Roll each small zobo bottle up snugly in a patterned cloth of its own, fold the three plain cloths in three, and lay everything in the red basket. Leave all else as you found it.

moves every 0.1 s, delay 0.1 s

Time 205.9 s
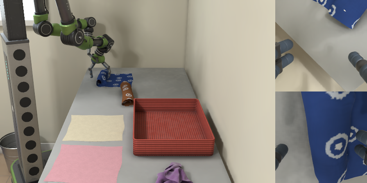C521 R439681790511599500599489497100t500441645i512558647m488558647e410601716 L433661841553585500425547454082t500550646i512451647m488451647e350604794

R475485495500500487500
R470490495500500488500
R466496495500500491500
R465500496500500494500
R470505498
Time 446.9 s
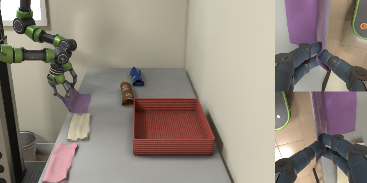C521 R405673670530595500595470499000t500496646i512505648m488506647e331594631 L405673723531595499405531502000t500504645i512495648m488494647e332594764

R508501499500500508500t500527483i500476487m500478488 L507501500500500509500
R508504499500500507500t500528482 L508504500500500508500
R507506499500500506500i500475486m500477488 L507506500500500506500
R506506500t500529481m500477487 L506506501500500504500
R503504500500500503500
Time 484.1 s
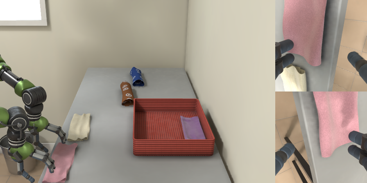C521 R412687520554584499584446498079t500452646i512548646m488548647e328594482 L412687573555584499416555502079t500549646i512452647m488452647e332594617

L499501500500499500500
hold
hold
hold
R500502500 L500502500
R500504500 L500504500
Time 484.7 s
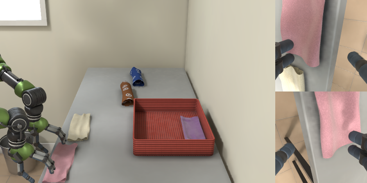C521 R412688520554584499584446498079t500452646i512548646m488548647e329594483 L412688573555584499416555501079t500549646i512452647m488452647e332594617

R500507500 L500507500
R500508500 L500508500
R500509500 L500509500
R499510500 L500509500
R499511499 L499510500
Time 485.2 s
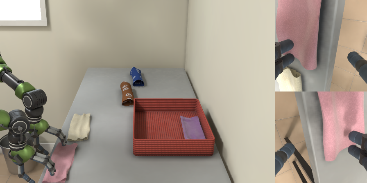C521 R412690520554584499584446498079t500452646i512548646m488548647e330594483 L412691573555584499416555501079t500549646i512452647m488452647e333595616

R499510500 L499510500
R499509500 L499509500
R499508500i500499500 L499508500
R498505500500499499500t500503500i500496500m500497500 L498505500500500499500t500496500i500503500m500503500
R497502500500499497500t500502500 L497502500500500498500t500497500
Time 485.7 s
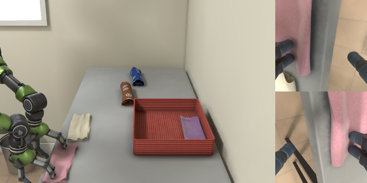C521 R412694520554584499584446498079t500452646i512548646m488548647e331595484 L412694573555584499416555501079t500549646i512452647m488452647e335595615

R495501500500500496500t500506499i500495500m500495500 L495501500500500496500t500494500i500505500m500505500
R494500500500500495500t500514499i500488500m500488500 L494500500500500495500t500486499i500512500m500513500
R494500500500500495500t500503500i500496500m500495500 L494500500500501495500t500497500i500505500m500505500
R493500500500500495500t500507500i500492500m500492500 L493500501500501495500t500495499i500506500m500506500
R493501500500500495500t500498500i500498500m500496500 L493501501500500495500t500503500i500503500
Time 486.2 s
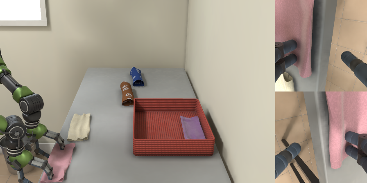C521 R411695520558581499581442498065t500461645i512542646m488544647e330594482 L411695573558581499419558501065t500539645i512457647m488456647e333595617

R494500500500500495500t500501500i500496500m500496500 L494500501499500495500t500499500i500504500m500504500
R494500500500500495500t500502500i500498500m500498500 L494500501499500495500t500499500i500501500m500501500
R494499500500500495500t500508499i500494500m500495500 L494500500500500495500t500493500i500504500m500504500
R494499500500500494500t500502500i500495500m500495500 L494500500500500494500t500497500
R494499500500500494500t500502500i500495500m500495500 L494499500500500494500t500496500i500505500m500505500
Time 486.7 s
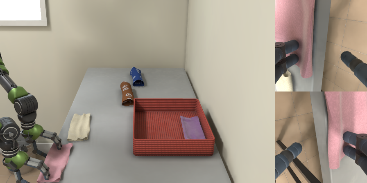C521 R409695520565576499576435499058t500464645i512539647m488540647e328593478 L409695573564576499424564501060t500537645i512460647m488459647e331594621

R494500500500500494500i500496500m500495500 L494499501500500494500i500505500m500505500
R494500500500500495500t500504500m500497500 L494499500500500494500t500496500i500505500m500505500
R494500500500500495500t500514497i500490498m500490498 L494499500500500495500t500497500i500505500m500505500
R494499500500500495500t500504500i500495500m500495500 L494500500499500495500t500496500i500505500m500505500
R494500500500500495500i500496500m500495500 L494500500500500495500t500498500i500505500m500505500
